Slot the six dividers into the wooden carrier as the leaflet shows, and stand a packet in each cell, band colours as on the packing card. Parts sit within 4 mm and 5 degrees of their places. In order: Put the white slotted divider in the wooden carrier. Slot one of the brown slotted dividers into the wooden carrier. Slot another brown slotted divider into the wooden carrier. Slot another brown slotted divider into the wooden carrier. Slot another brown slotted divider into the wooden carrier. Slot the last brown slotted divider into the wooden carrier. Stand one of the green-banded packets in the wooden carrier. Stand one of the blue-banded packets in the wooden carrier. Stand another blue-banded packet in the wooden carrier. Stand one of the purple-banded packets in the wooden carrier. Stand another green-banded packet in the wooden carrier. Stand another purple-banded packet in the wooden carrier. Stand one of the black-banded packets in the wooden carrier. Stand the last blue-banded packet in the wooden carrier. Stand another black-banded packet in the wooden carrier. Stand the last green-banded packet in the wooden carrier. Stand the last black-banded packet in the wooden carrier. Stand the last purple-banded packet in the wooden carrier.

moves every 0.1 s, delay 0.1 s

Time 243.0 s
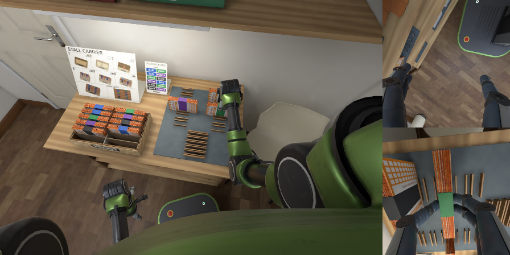C562 R544697389500600500484500401020t500481645i512519647m488519647e547651286 L429729266494598516534517408126t500575645i512426647m488426647e456647195 E485562

R500470499t500511496
R500461499
R500451499500501500500
R499443499500502500500
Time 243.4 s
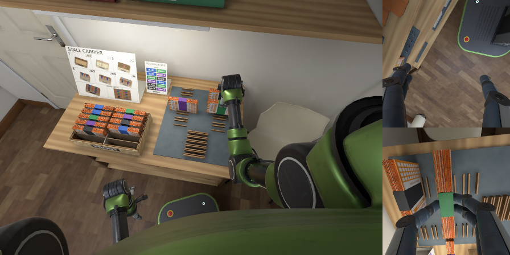C562 R544688389500600500484500401020t500482645i512519647m488519647e547651287 L429729266494598516534517408126t500575645i512426647m488426647e455647195 E485562

R494440497500502500500
R486445494500502500500
R471458489
R456473484
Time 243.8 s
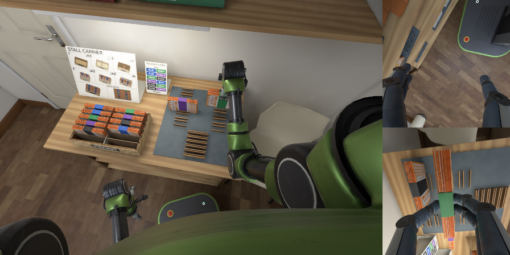C562 R541670388500600501481501402020t500482645i512519647m488519647e546650291 L429729266494598516534517408126t500575645i512426647m488426647e455647195 E485562

R443486479
R436494477
R432497476499500499500
R430499475
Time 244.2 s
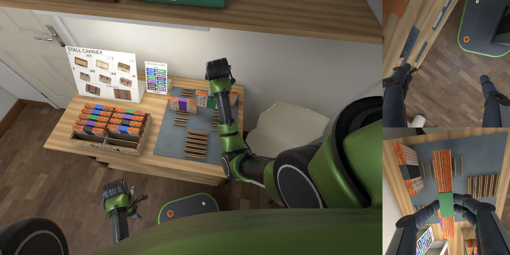C562 R524665382500600500481500402020t500482645i512519647m488519647e541649291 L429729266494598516534517408126t500575645i512426647m488426647e456647195 E485562

R429499475
R429499475
R428499474
R428498474
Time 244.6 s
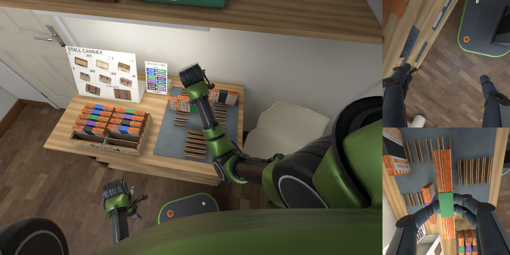C562 R501665375501600500481500402020t500482645i512519647m488519647e534649290 L429729266494598516534517408126t500575645i512426647m488426647e456647195 E485562

R428499474
R429499475
R429499475500499500500
R429499475
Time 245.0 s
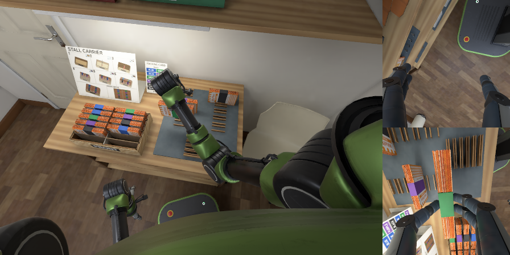C562 R478665368501600500481500402020t500482645i512519647m488519647e525647290 L429729266494598516534517408126t500575645i512426647m488426647e456647195 E485562

R429498474
R429498474
R429498474
R429499475499500500500
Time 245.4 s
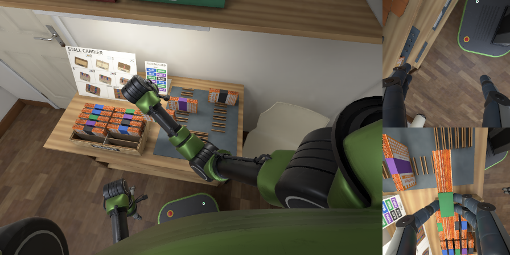C562 R455665360502600500482500402020t500482645i512519647m488519647e514643291 L429729266494598516534517408126t500575645i512426647m488426647e456647195 E485562

R430499475
R430498475500499500500
R431498475
R433498475
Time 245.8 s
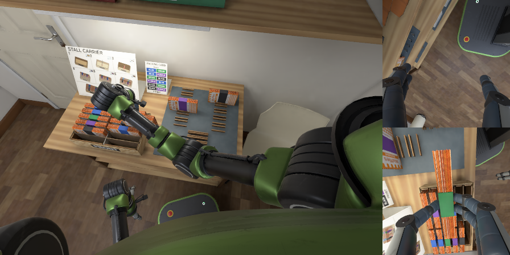C562 R433666353503600499482499402020t500482645i512519647m488519647e500635292 L430729266494598516534517408126t500575645i512426647m488426647e456647195 E485562

R440498477
R448499480500500500500
R460506486499500499500
R471514490499500498500
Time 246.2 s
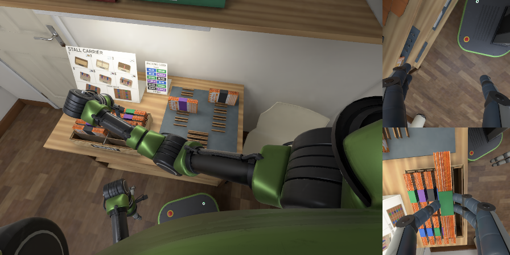C562 R413666346503600499483500402020t500482645i512519647m488519647e487624291 L430730266494598516534517408126t500575645i512426647m488426647e456647196 E485562

R482521495499500497500
R490522497499500497500
R496516499
R499508499500500499500
